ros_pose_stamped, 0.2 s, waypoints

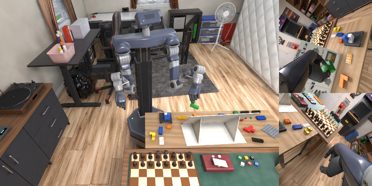R 380 -282 162, 0 0 -100, 100 0 0, 16, tips 15 25 124, 15 69 125, 7 43 74, -10 40 66, -21 39 60. L 488 241 180, 20 15 -97, -65 76 -2, 8, tips 15 -31 124, 15 -63 125, 7 -45 63, -10 -42 56, -22 -42 51. Base. Camera 1274 -323 1021, -76 14 -64, 23 97 -5
right_pose: {position: {x: 0.3797, y: -0.2823, z: 0.1618}, orientation: {x: -0.707, y: -0.707, z: 0.002, w: 0.001}}
right_gripper: {position: 0.0158}
right_thumb: {thumb_x: 0.0148, thumb_y: 0.0250, thumb_z: 0.1244}
right_index: {index_x: 0.0147, index_y: 0.0688, index_z: 0.1250}
right_middle: {middle_x: 0.0066, middle_y: 0.0429, middle_z: 0.0743}
right_ring: {ring_x: -0.0098, ring_y: 0.0403, ring_z: 0.0659}
right_little: {little_x: -0.0215, little_y: 0.0389, little_z: 0.0598}
left_pose: {position: {x: 0.4883, y: 0.2413, z: 0.1804}, orientation: {x: -0.345, y: 0.930, z: 0.035, w: 0.122}}
left_gripper: {position: 0.0080}
left_thumb: {thumb_x: 0.0153, thumb_y: -0.0308, thumb_z: 0.1243}
left_index: {index_x: 0.0152, index_y: -0.0625, index_z: 0.1254}
left_middle: {middle_x: 0.0066, middle_y: -0.0451, middle_z: 0.0631}
left_ring: {ring_x: -0.0102, ring_y: -0.0425, ring_z: 0.0556}
left_little: {little_x: -0.0219, little_y: -0.0420, little_z: 0.0507}
base: {forward: 0.0000, left: 0.0000, turn_left: 0.000}

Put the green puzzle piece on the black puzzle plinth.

right_pose: {position: {x: 0.3796, y: -0.2823, z: 0.1619}, orientation: {x: -0.707, y: -0.707, z: 0.002, w: 0.001}}
right_gripper: {position: 0.0162}
right_thumb: {thumb_x: 0.0149, thumb_y: 0.0248, thumb_z: 0.1244}
right_index: {index_x: 0.0145, index_y: 0.0685, index_z: 0.1250}
right_middle: {middle_x: 0.0066, middle_y: 0.0431, middle_z: 0.0746}
right_little: {little_x: -0.0214, little_y: 0.0389, little_z: 0.0597}
left_pose: {position: {x: 0.4790, y: 0.2102, z: 0.1818}, orientation: {x: -0.275, y: 0.953, z: 0.026, w: 0.123}}
left_gripper: {position: 0.0000}
left_thumb: {thumb_x: 0.0162, thumb_y: -0.0421, thumb_z: 0.1212}
left_index: {index_x: 0.0173, index_y: -0.0524, index_z: 0.1223}
left_ring: {ring_x: -0.0103, ring_y: -0.0428, ring_z: 0.0553}
left_little: {little_x: -0.0214, little_y: -0.0420, little_z: 0.0507}
base: {forward: 0.0000, left: 0.0002, turn_left: 0.000}
